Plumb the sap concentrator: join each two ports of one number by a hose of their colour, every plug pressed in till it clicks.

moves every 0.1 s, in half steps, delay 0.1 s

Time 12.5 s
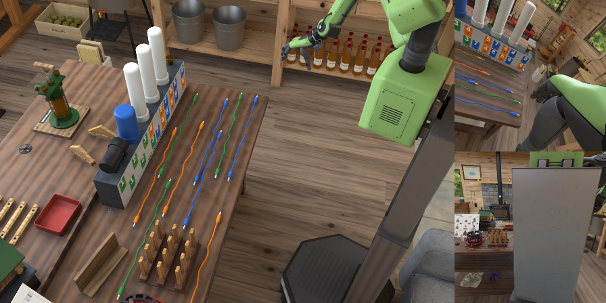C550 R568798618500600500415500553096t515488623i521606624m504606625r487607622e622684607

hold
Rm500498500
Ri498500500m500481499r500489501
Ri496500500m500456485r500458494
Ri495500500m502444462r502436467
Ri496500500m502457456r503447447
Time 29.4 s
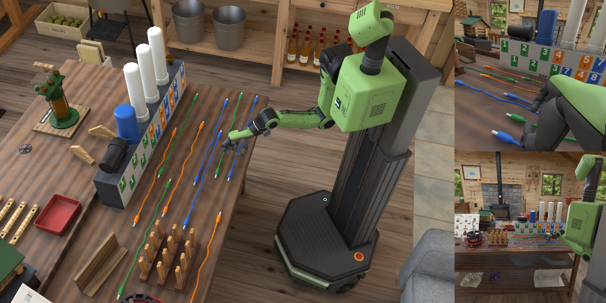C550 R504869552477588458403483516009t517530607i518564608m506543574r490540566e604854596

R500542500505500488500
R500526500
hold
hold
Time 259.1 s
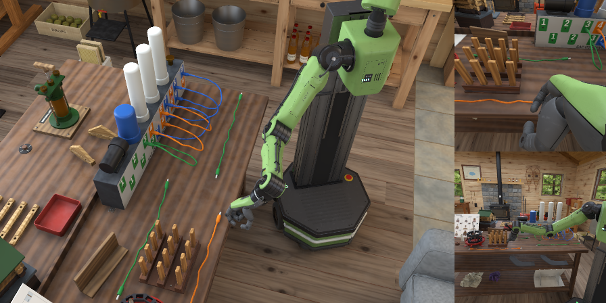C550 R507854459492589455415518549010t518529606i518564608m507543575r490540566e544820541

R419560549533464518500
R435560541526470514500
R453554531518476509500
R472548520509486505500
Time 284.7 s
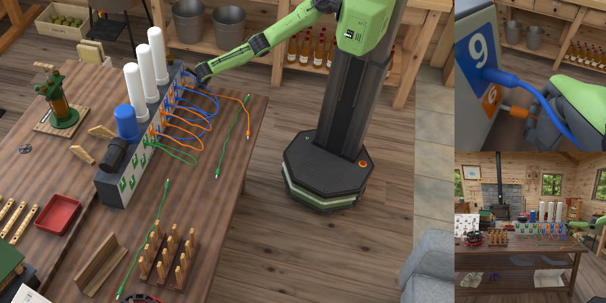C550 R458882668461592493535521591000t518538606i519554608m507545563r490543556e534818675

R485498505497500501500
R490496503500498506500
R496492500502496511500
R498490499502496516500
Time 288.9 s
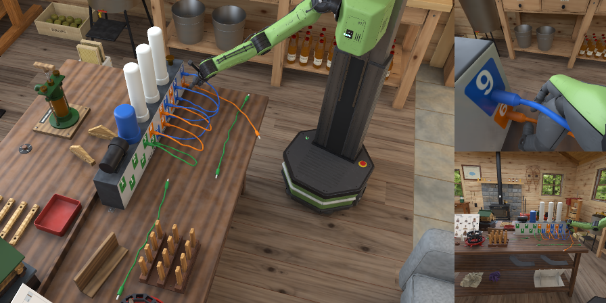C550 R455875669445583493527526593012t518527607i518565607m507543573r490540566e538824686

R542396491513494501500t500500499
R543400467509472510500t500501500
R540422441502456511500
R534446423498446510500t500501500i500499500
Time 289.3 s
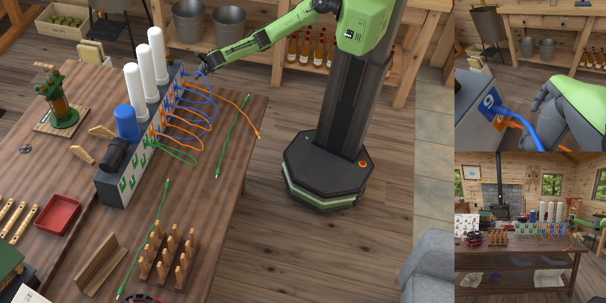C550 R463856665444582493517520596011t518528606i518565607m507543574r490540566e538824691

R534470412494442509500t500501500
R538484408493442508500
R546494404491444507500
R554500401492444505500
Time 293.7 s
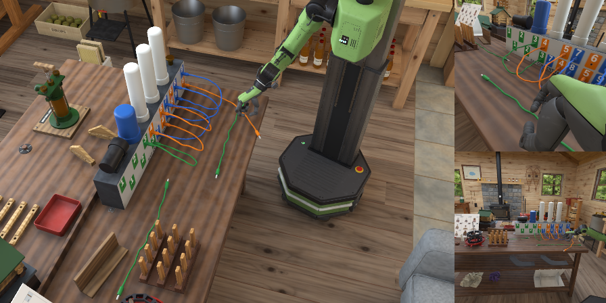C550 R522865606500591459403490478009t517529606i518564607m507543574r490540566e570847696

R540548513518466514500
R527548508514482503500
R516542504508494497500
R506526500504500495500
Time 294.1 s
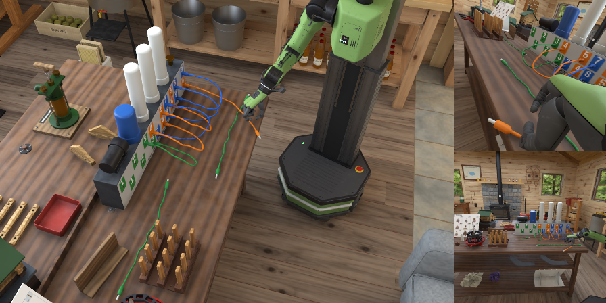C550 R528874609500595470410487458009t517529606i518564607m507543574r490540566e578848701

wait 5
R500498500
hold
hold
hold
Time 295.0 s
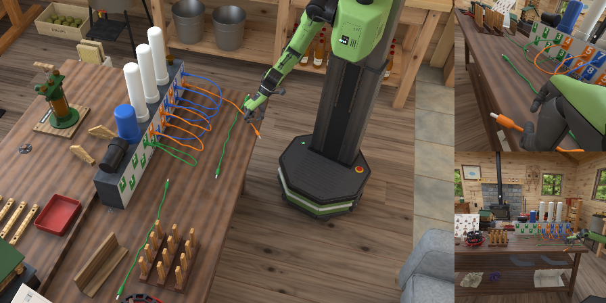C550 R529876609501596471410489459009t517529606i518564607m507543574r490540566e580849700

R504518484498504493500
R510538469497508486500
R512546470499508485500
R507542481502506488500
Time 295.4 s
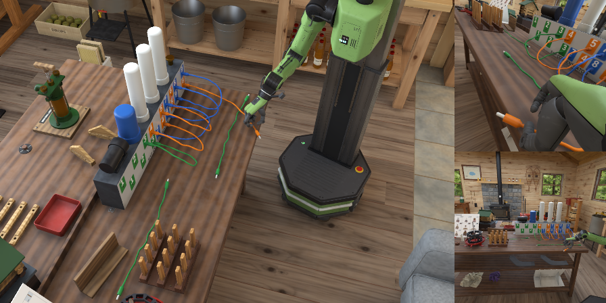C550 R531882605507595470408495462009t517529606i518564607m507543574r490540566e583851694

R503536493504504491500
R501528498
R500516500501502496500
hold
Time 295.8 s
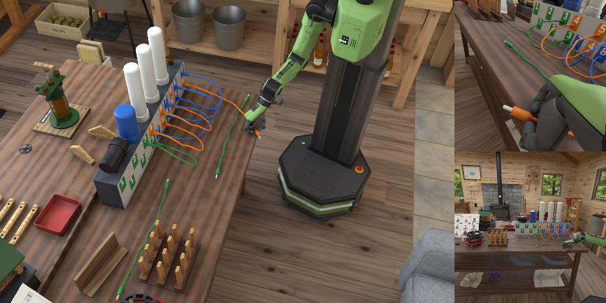C550 R531888604511595472407500464009t518530606i518564607m507543574r490540566e584852691

hold
R500502500t500503501i500497501
Rt500504501i500496501
hold
Rt500503500i501495500
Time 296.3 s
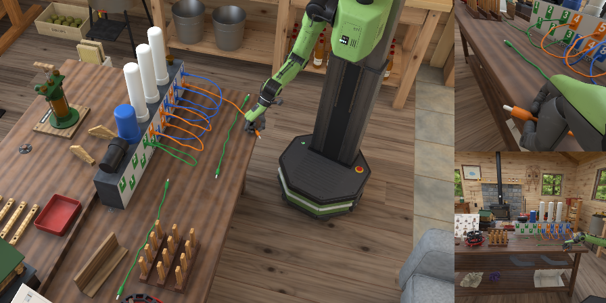C550 R531887604511595472407500465006t518531606i518562608m507543574r490540566e584852691

Ri501495500
Rt500502500i501495500
Rt499500500i499500500
Rt500504497i500496497m500500499r500500499
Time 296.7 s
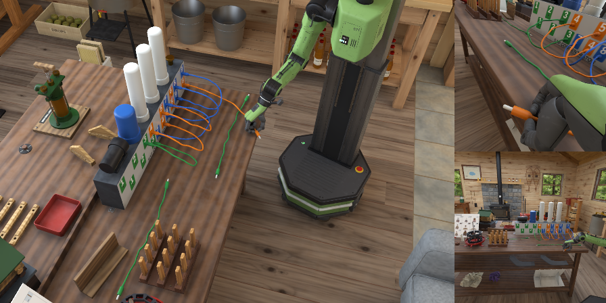C550 R531887604511595472407500465002t518534606i519557608m507543574r490540566e584852691

Rt501510494i502491494m500500497r500500497
Rt502514492i503487491
R499498502499498502500t501510495i502490495m500500497r500500497
R492476510499496508500t500504499i500495499m500500497r500500497
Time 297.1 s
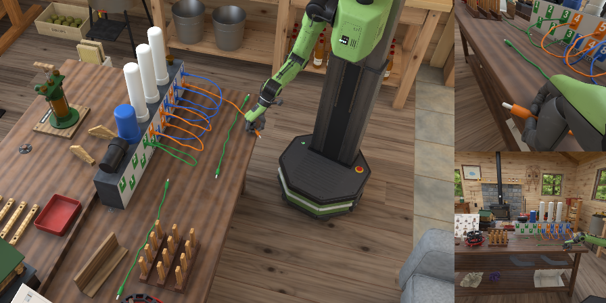C550 R531888604511595472407501465000t518537604i520554606m507544571r490541563e584852691

R480450518499496514500m500500497
R460426521497498518500t500505499m500500497r500500497
R443414521497506518500i501494498m500500497r500501497
R423408517495518513500
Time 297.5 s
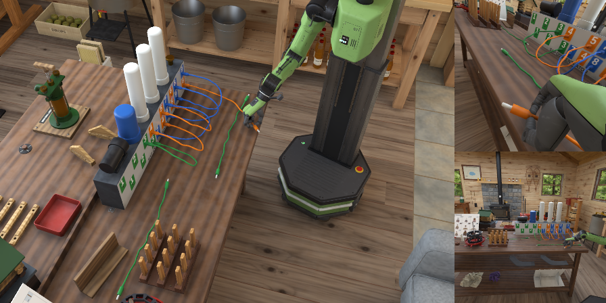C550 R527879606504596471408492463000t518536605i519554607m507544568r490541560e579850696

R413412513493530506500t501507497i501493497m500500497r500501498
R412422511492542499500
R417434509493550491500m500501498r500501498
R425448510492554486500
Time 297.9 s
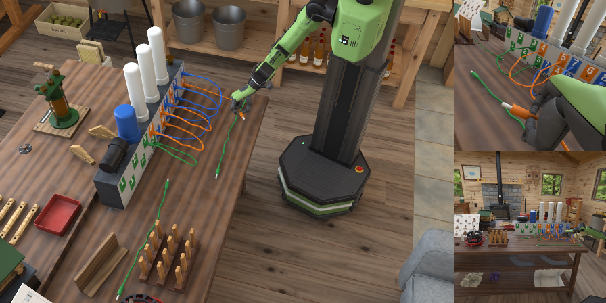C550 R508860609492594467402487486000t518536606i519554607m507544564r490542557e558843694

R434458509491554484500t501508496i502493496m500501499r500501499
R441466509491552484500m500501499
R446472507491552484500t501507497i501493497
R450476508492552482500
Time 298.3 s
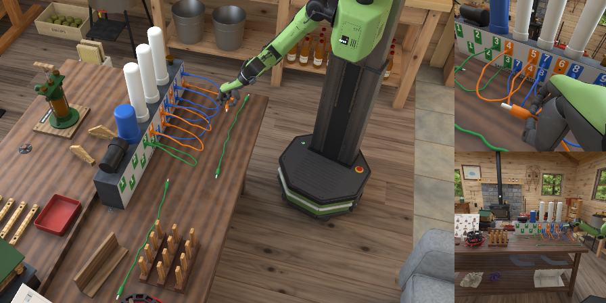C550 R496853610490593465402497520000t518536606i520554607m507545563r490543556e551840686

R451480509492552482500
R451480509491552486500t501509496i501492496
R451482511488552487500t501511495i502491495
R450486513487552489500t501512494i502490494
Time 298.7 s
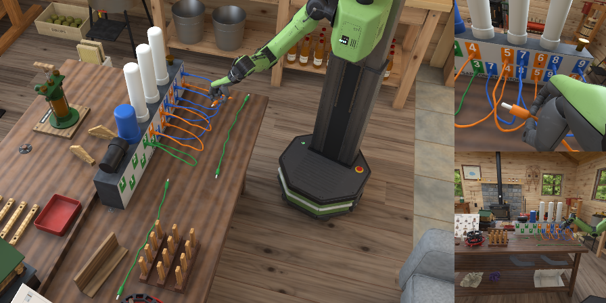C550 R486848612488592462416511553000t517536606i519553608m507545563r490543556e544836675

R452490513487552490500t502514493i503488493
R452494513486552492500t502515491i502486491
R453496516487552495500t502516490i502485490
R452500518487554495500
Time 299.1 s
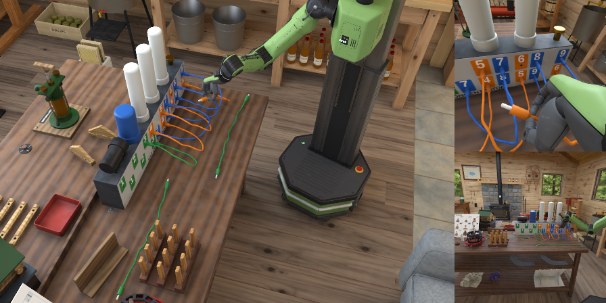C550 R476846613480589460442523579000t517537606i519553608m507545563r490543556e538831667

R454504519486554497500
R456512519486554497500
R457518522488554498500
R459522523491554496500
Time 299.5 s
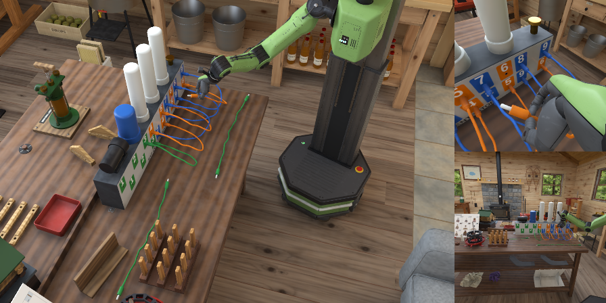C550 R466847617468586461476532592000t518537606i520553608m507545563r490543556e534825662

R461528523491554495500
R460538525492552493500
R459548529493548495500
R461550528495534502500
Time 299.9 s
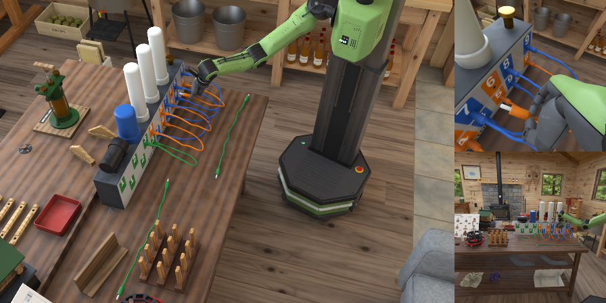C550 R457853622458586470513539591000t518537606i520553608m507545563r490543556e530819657

R467548524495516509500
R475542516496502509500
R480534512496498509500
R490518505t502514492i502487492
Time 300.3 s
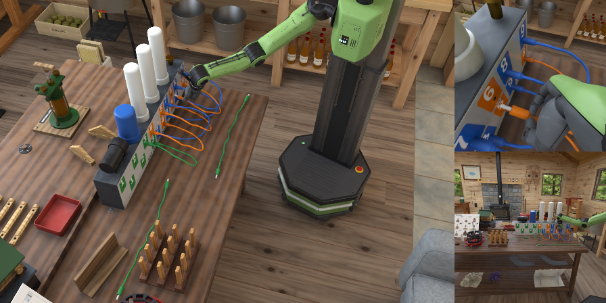C550 R449863627451583474526543587000t518537606i520553608m507545563r490543556e528817656

Rt501510495i501491495r500501499
R500500500t501508496i501493496
R500500500500498500500
hold
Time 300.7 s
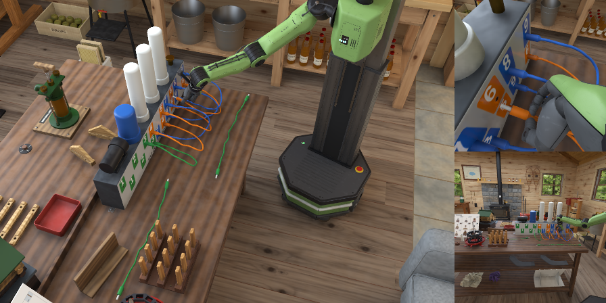C550 R448865627449582473524544586000t518536607i520553608m507545563r490544555e529817656

hold
R499502508502500501500
R496504516
R492504516
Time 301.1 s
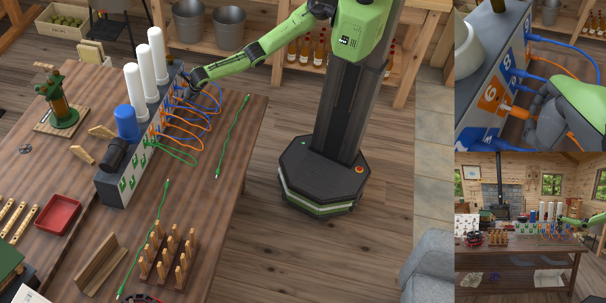C550 R448866628449582473523544587000t517536607i520553608m507545563r490544555e529817657

R487502510
R483500506498500499500t501510495i501491495r500499501
R483498504t501511494i501490494
R489492502t502513493i502488493
